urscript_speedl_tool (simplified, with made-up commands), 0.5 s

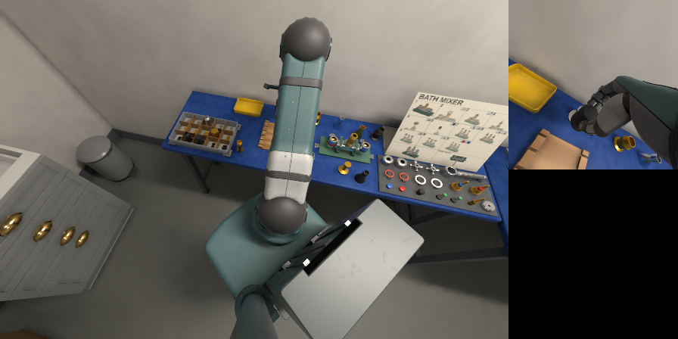R 129 706 759, -13 99 5, 31 0 95, 34, tips 15 22 124, 22 71 125, 4 70 125. Base. Head -38 62. Camera 856, 0 88 47, 100 0 0

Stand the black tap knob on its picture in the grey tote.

speedl(in_tool([0.203, -0.127, 0.027, 0.05, 0.01, -0.38]), a=5)
rq_move(205)
set_thumb([0.000, 0.000, 0.000])
set_index([0.000, 0.000, 0.000])
set_middle([0.000, 0.000, 0.000])
set_base([0.000, 0.000, 0.000])
set_head([0.00, 0.00])
